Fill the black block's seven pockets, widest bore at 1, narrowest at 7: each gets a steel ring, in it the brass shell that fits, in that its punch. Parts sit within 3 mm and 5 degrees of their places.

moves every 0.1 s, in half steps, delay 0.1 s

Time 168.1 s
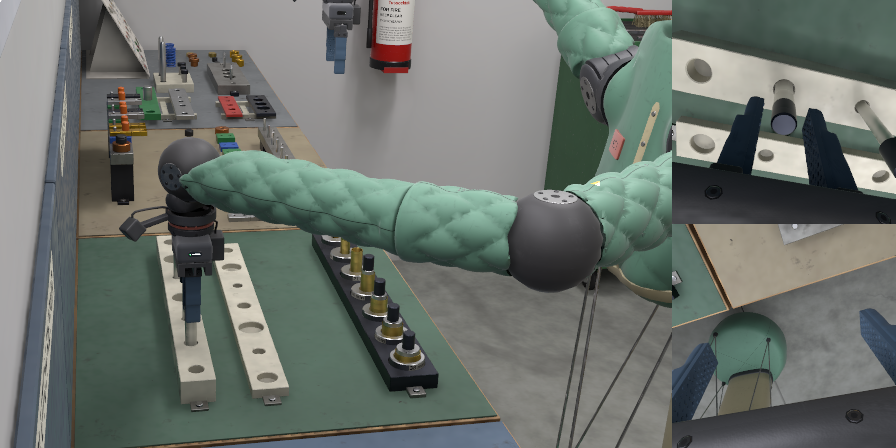C521 R508609757500600500487500599110e604534840 L457662577500600500479500598022e570604519

L502498500
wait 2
L502496498
L502494498
L502486498
L502472500
L506452504e490480512
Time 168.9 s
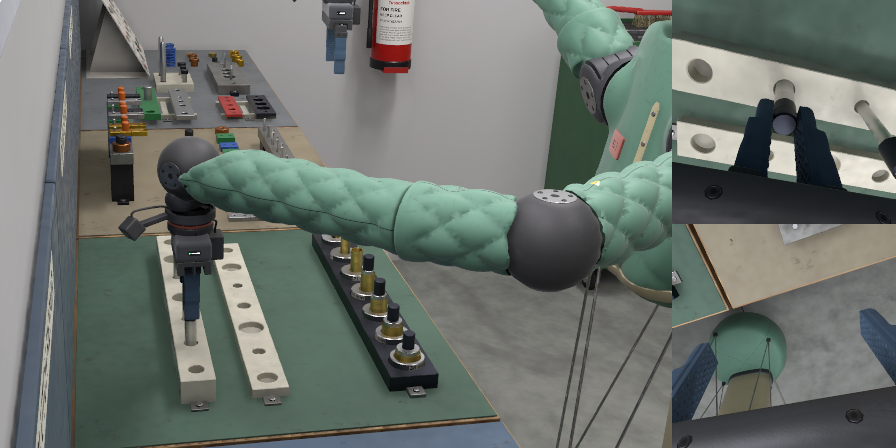C521 R508609757500600500487500599110e604534840 L457660577500600500479500598017e570603519

L514428510e490470512
L527422527e498470506
L548436552
L564454570
L571468580
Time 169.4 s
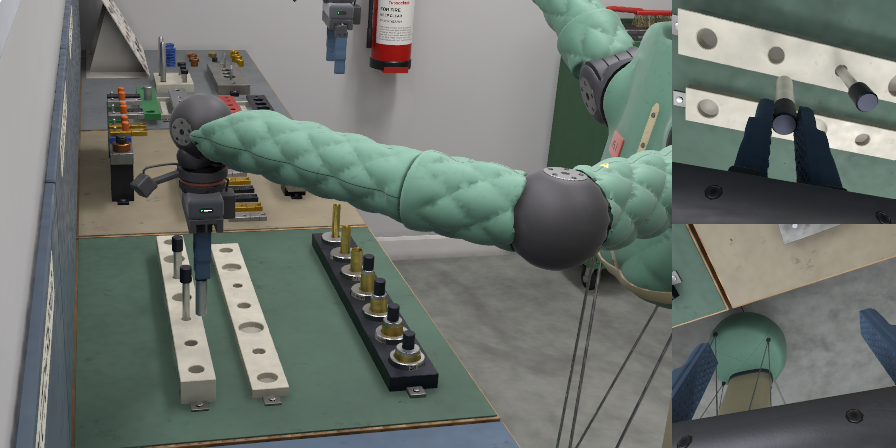C521 R508609758500600500487500599110e604535840 L462646583500600500479500598017e572596518

L571474582
L575478584
L575480582e490490512
L575482584
L575484584
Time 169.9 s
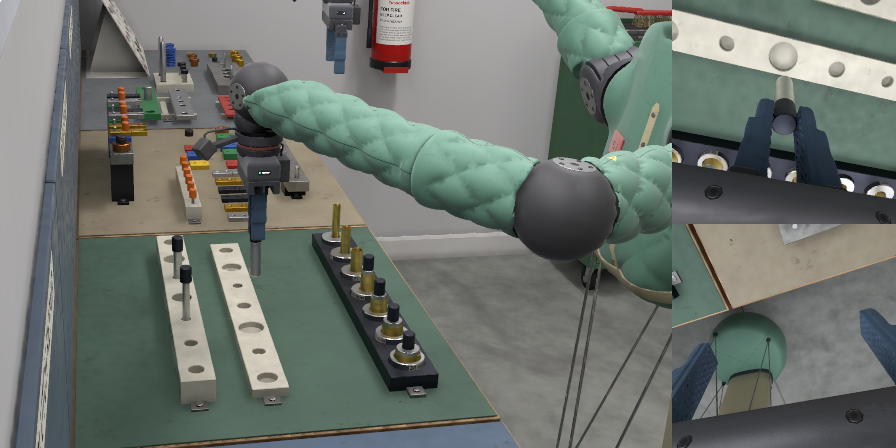C521 R508609758500600500487500599110e604535840 L482640607500600499479501598017e572592518

L575486584
L575488584
L575490584e473494529
L575492584e473492529
L573494582e471496531
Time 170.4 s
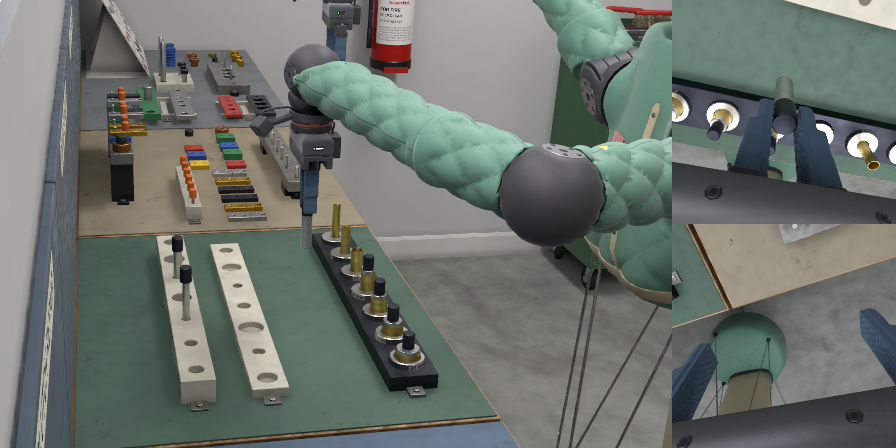C521 R508609758500600500487500599110e604535840 L501637629500600499479501598017e568589523

L573500582e467498537
L571510580e465500541
L560524566
L539542541
L519544519
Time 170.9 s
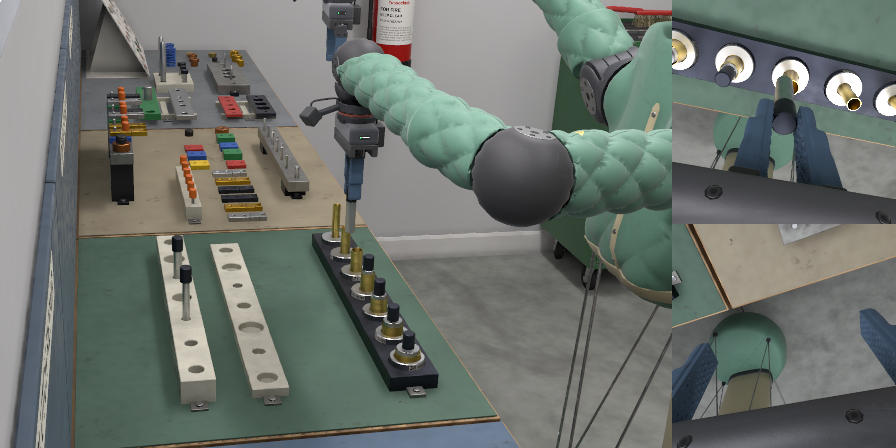C521 R508609758500600500487500599110e603534840 L518641649500600499479501598017e561590531

L508532504
L504514500
hold
hold
L502496498
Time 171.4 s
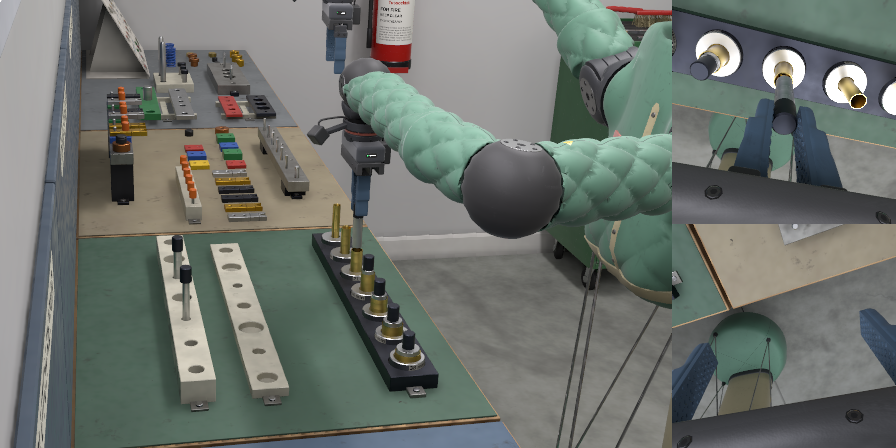C521 R508609757500600500487500599110e603534840 L519647651500600500479500598017e560593532

hold
hold
hold
L502496496
hold
hold
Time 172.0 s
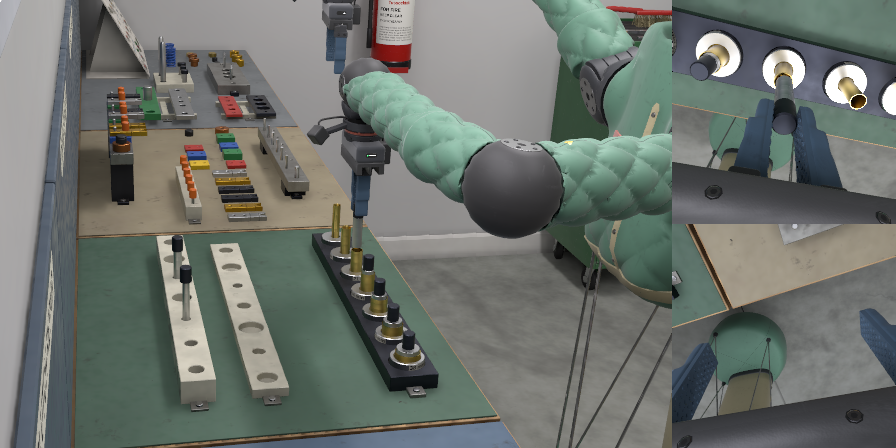C521 R508609757500600500487500599110e603534840 L519647651500600500479500598017e560593531

hold
L504502498
L504506498
L504508498
L502510498
L502522498
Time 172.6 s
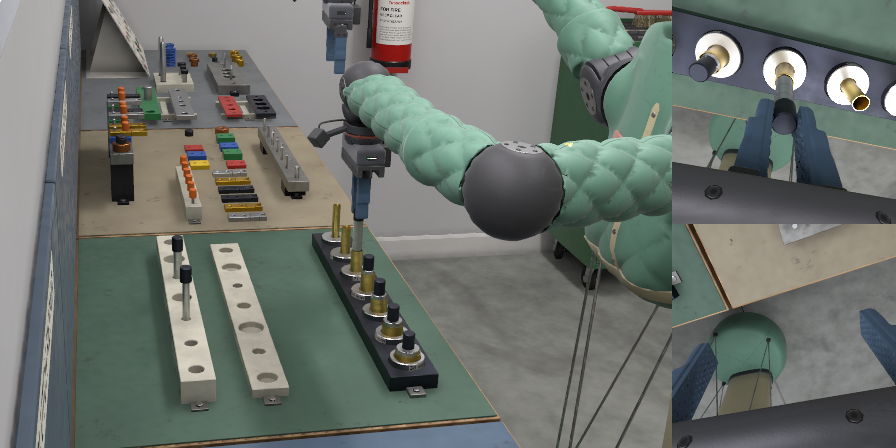C521 R508609758500600500487500599110e603534840 L519649651500600500479500598017e560593531

L502534498
L502544498
L502546498e494526506
L504534498e496520502
L504516498e496512504
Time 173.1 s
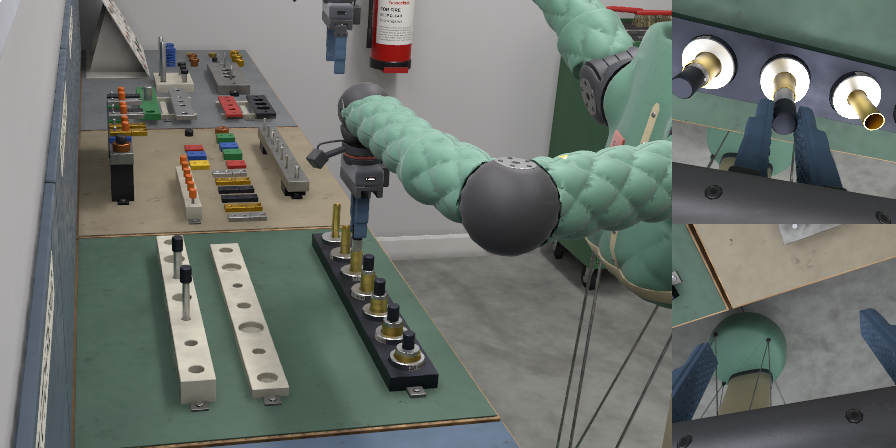C521 R508609757500600500487500599110e603534840 L519660650500600500479500598017e560599531

Le496508504
L502500500
L502498500
L502498498
L502498498502500500514
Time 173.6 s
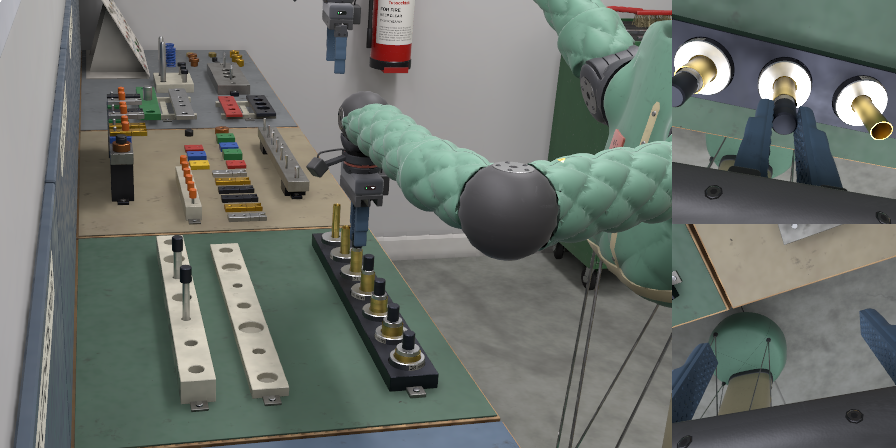C521 R508609758500600500487500599110e603534840 L519661651500600500479500598017e560600531

hold
hold
hold
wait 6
L502482500
L502466500
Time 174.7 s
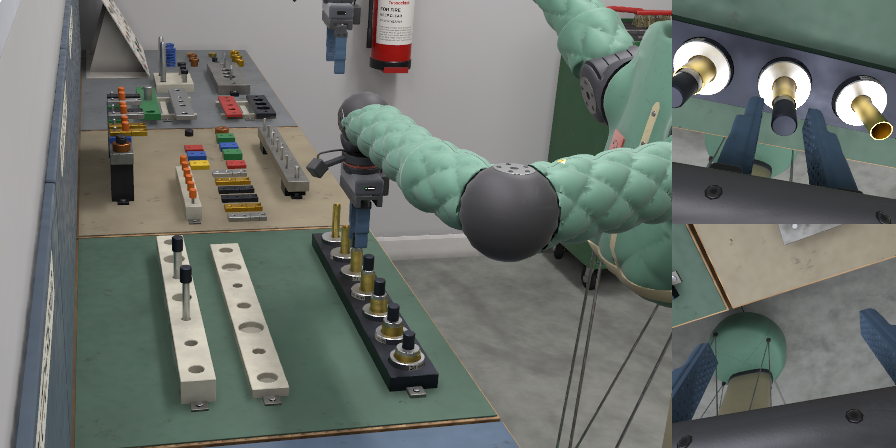C521 R508609757500600500487500599110e603534840 L519660651500600500479500598031e560600531

L492444498
L478434493
L448440486e494470514
L421456481
L405474477
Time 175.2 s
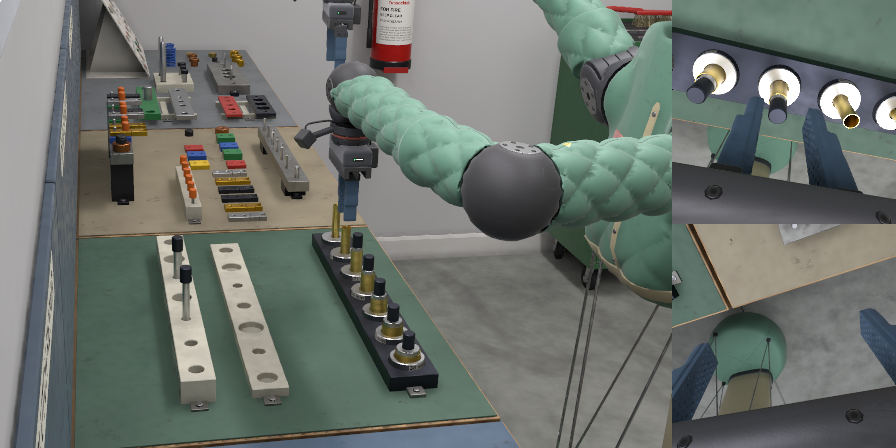C521 R509609758500600500487500599110e603535840 L509647649500600500479500598031e559593533

L401482477
L397488475
L397490475
L397494477e471502541
L397496477
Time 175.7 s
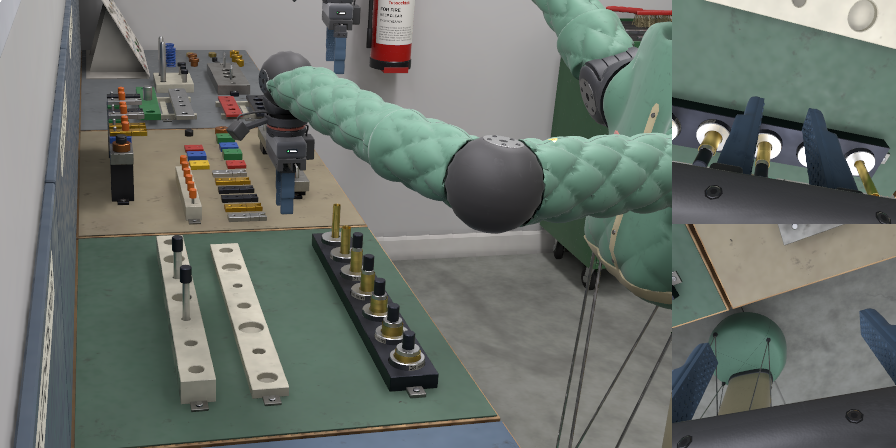C521 R508609757500600500487500599110e604534840 L482645643501600501479500598031e555593539

L397496477
L397500475
L399504477
L401510477
L411524479
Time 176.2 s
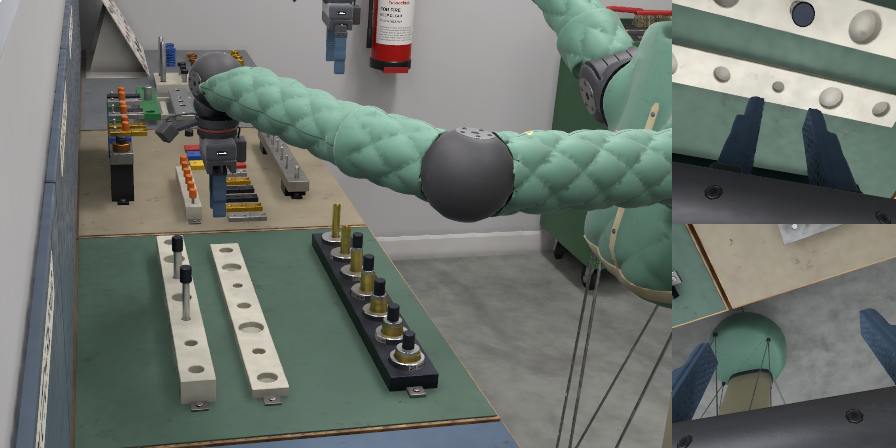C521 R508609757500600500487500599110e604534840 L455645637501600501479500598031e548594550

L431538482
L460552489
L484556495
L498544498
L502522498
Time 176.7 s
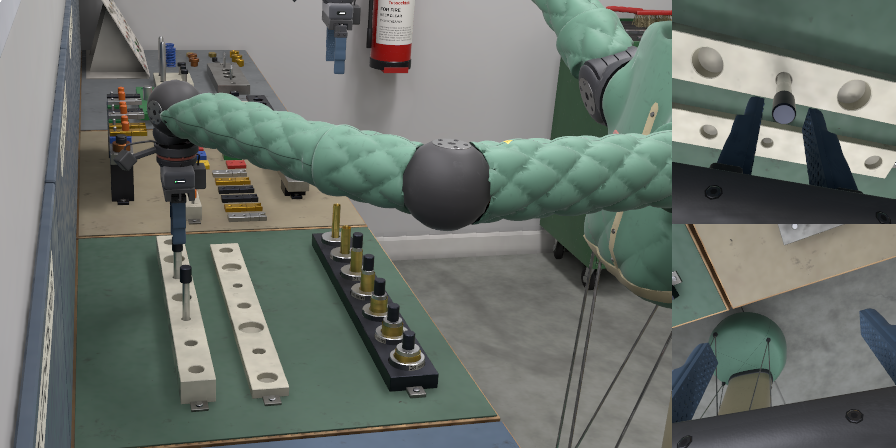C521 R508609757500600500487500599110e604534840 L445658635501600500479500598031e544601555

L502506498
hold
hold
hold
L502498498500500500478
hold
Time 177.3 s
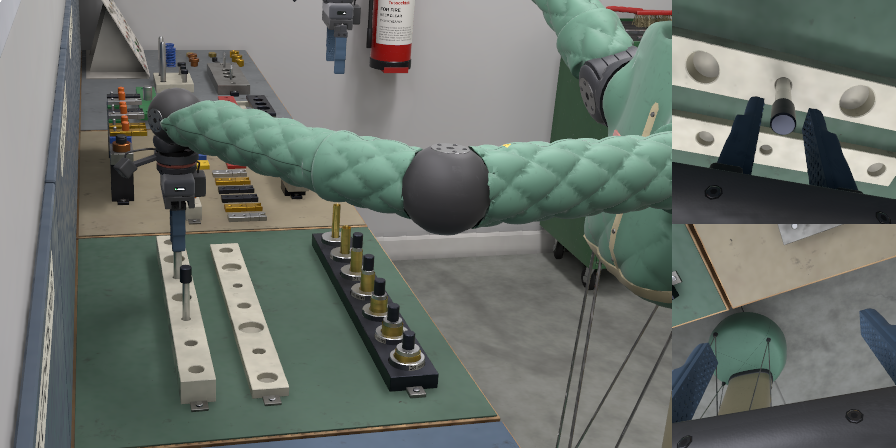C521 R508609758500600500487500599110e604534840 L445659635500600500479500598031e544602555

hold
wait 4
L504494498
L504492498
L502480498
L504466500e493488516
